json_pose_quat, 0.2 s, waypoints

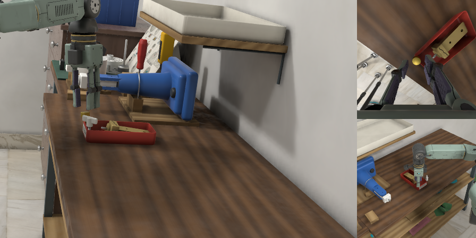R 692 7 86, 11 -8 -99, 80 -59 14, 39. Camera 687 -1440 471, 17 95 -27, 98 -14 13
{"arm": {"position": [0.692, 0.007, 0.086], "rotation": [0.061, 0.890, 0.451, 0.030], "gripper": 0.039}}

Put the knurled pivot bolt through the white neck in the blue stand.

{"arm": {"position": [0.692, 0.006, 0.078], "rotation": [0.059, 0.890, 0.450, 0.034]}}
